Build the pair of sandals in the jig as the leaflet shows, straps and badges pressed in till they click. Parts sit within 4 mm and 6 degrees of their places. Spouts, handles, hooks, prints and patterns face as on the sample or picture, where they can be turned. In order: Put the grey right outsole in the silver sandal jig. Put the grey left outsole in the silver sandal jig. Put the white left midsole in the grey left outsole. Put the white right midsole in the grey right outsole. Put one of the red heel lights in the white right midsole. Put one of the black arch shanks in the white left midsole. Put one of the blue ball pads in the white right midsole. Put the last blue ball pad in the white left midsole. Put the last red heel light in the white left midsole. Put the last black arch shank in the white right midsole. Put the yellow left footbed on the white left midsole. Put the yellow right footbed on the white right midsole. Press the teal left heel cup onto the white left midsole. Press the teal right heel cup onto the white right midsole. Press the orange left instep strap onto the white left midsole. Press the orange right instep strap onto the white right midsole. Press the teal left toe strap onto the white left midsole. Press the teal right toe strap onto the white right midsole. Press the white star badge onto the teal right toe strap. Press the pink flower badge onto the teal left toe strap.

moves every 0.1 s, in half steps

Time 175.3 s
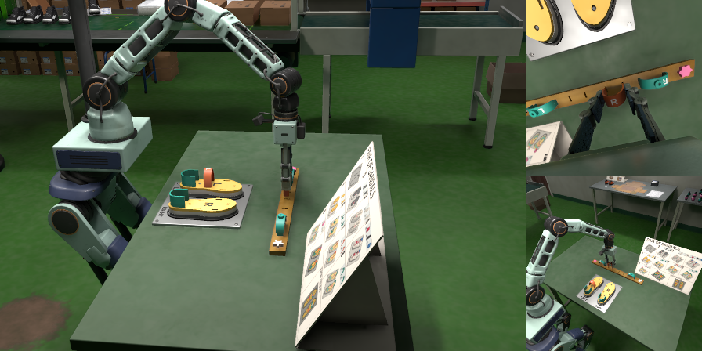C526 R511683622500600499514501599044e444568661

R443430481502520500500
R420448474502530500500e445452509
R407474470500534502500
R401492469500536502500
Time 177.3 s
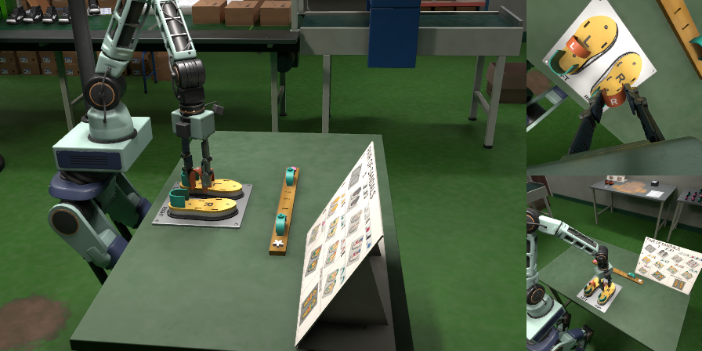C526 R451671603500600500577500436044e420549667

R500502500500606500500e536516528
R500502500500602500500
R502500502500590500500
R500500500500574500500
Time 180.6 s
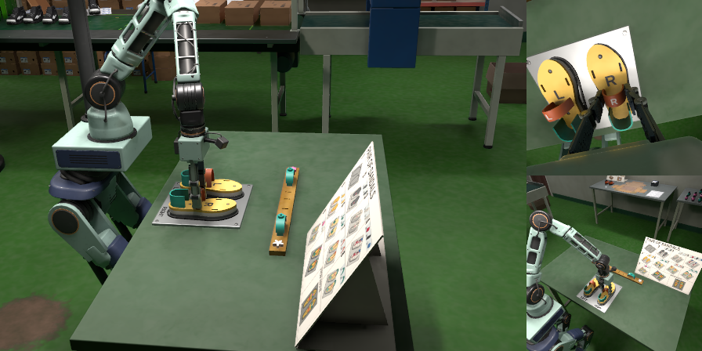C526 R451685603500600500487500401044e437560669

R502534500
hold
hold
hold
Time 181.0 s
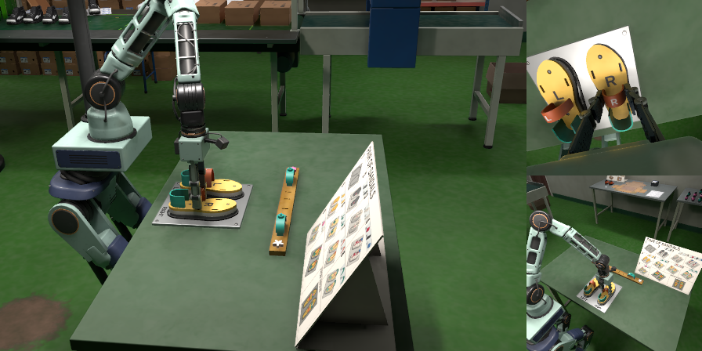C526 R451686603500600500486500401044e438560669

R500512500
R500498500
R500494500
R500494500
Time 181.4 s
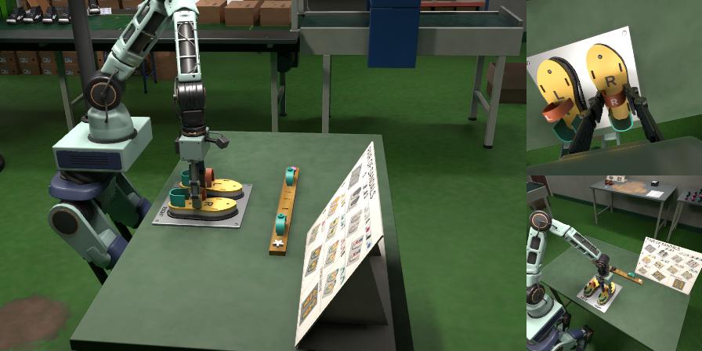C526 R451685603499600500487500401044e437560670

hold
hold
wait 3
R500502500
R500504500500500500510
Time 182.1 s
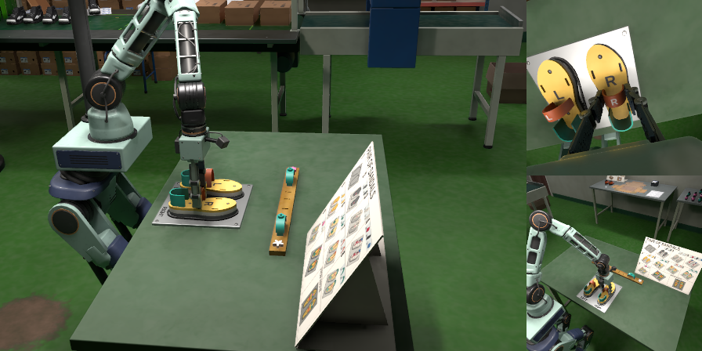C526 R451685603499600500487499401044e437560670

hold
R500500500
hold
hold
hold
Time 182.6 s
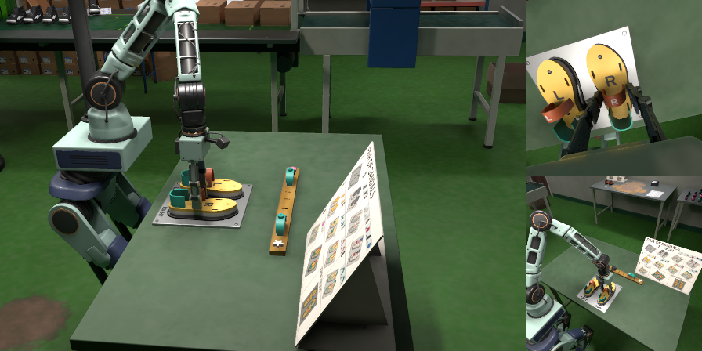C526 R451685603499600500487499401054e437560670

R500488500
R500472500
R500448500
R500434500
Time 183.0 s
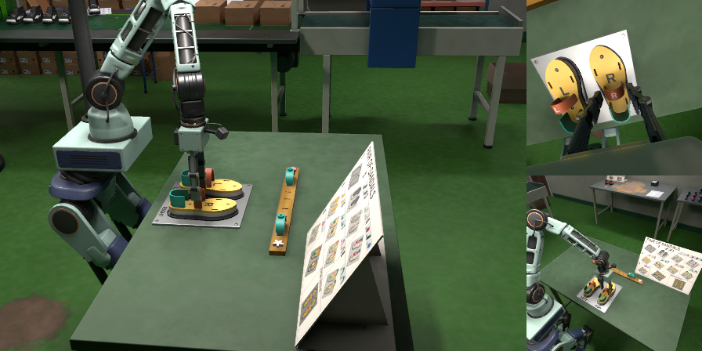C526 R451677602499600499487499401054e434557672

R508442497500496500500
R521460489502492500523
R547480478502482500500
R570494467500472500500
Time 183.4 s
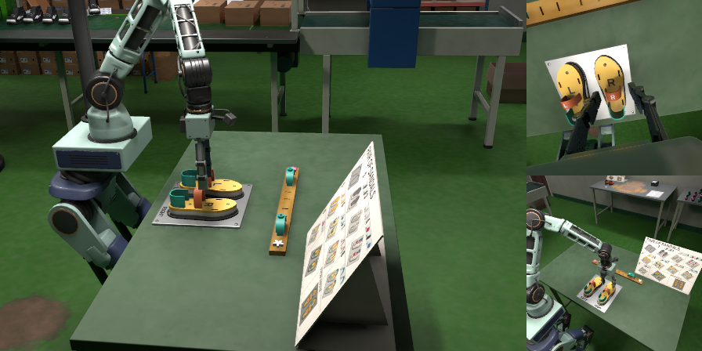C526 R458669599500600500497500400069e432556672

R587500458500466500500
R593500456500464500500
R595502453500464500500
R595504455500464498500
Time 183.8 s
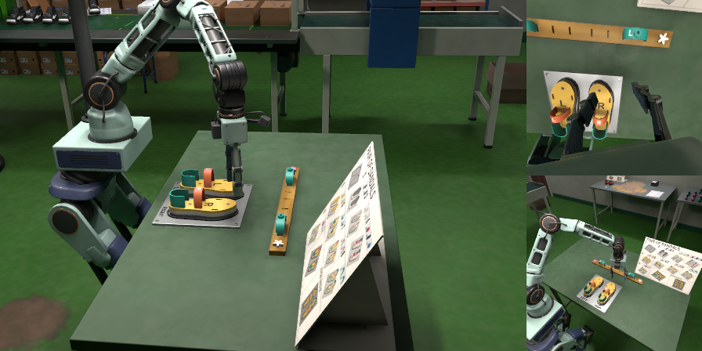C526 R478670589498600501523501403077e442565664

R593510456500464498500
R593522454500462498500e542564450
R589536456500462498500e541572446
R580544463500464498500
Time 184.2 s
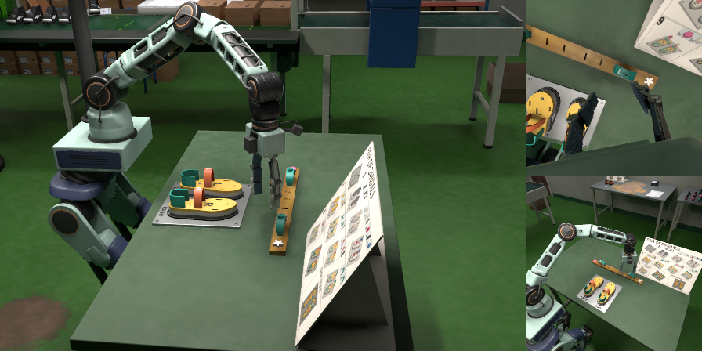C526 R498676579498600501550502413077e452579651

R559536472499464496500
R538524481497458496500
R519510489497444496500
R508504497500426498500
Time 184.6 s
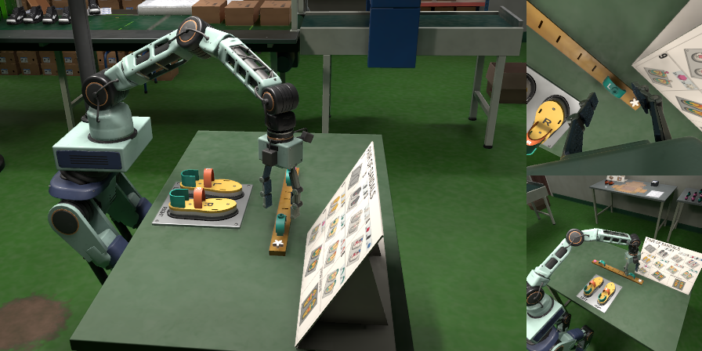C526 R505680576499600500579501439077e454588644

R500500498500410500500
R500498500500400498500
R500498500500396498500
R498500500500394500500
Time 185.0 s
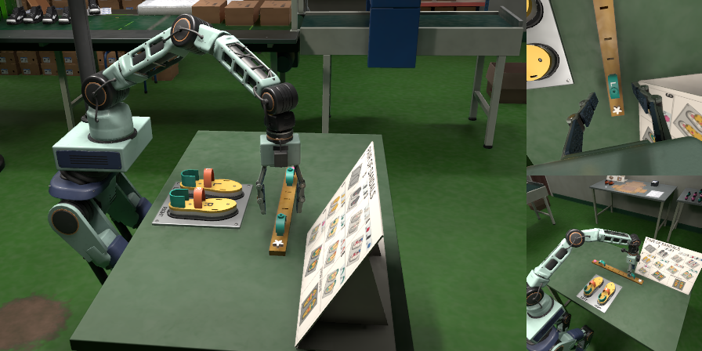C526 R505680576500600500599500511077e451585641

R500500500500392500500
R500500500500394500500e490494487
R498500500500394500500
R500500498500396500500
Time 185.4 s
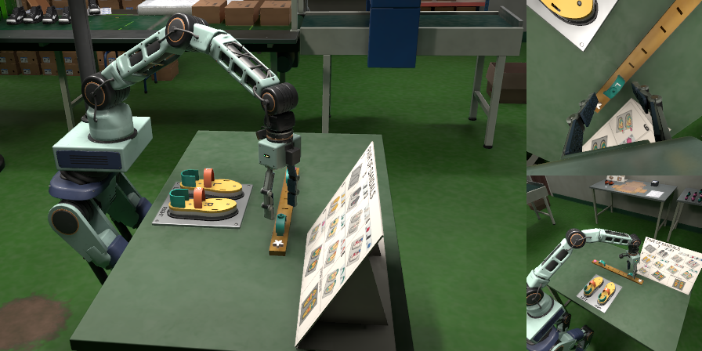C526 R505680576500600500560500580077e448583637

R500500498500410500500
R500500500500426500500
R500500502500450500500
R500500500500474500500
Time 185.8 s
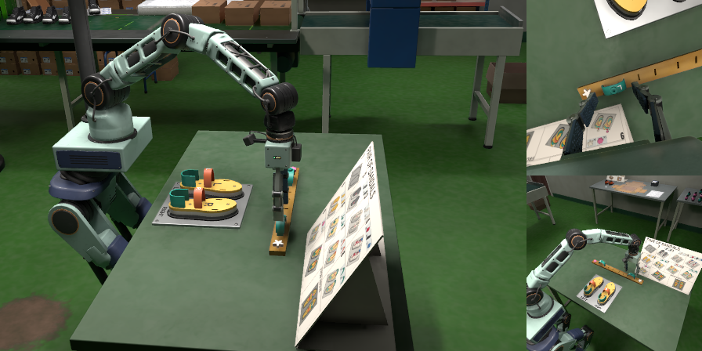C526 R505680576500600501516499599077e446582634

R500502500500488500500
hold
hold
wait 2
R498516500500502500500
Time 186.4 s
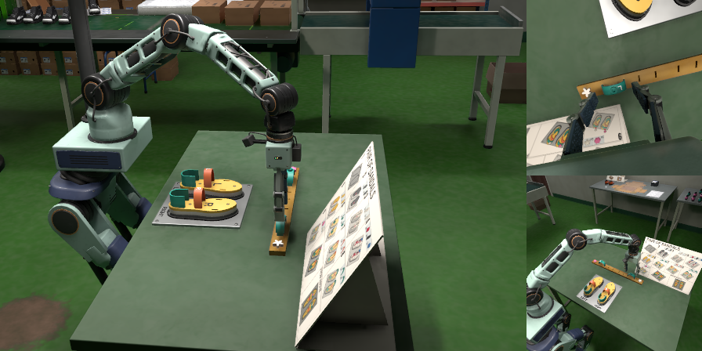C526 R505680576500600501513500599077e446582634

R498532498
R500540498
R502538500
R500526500
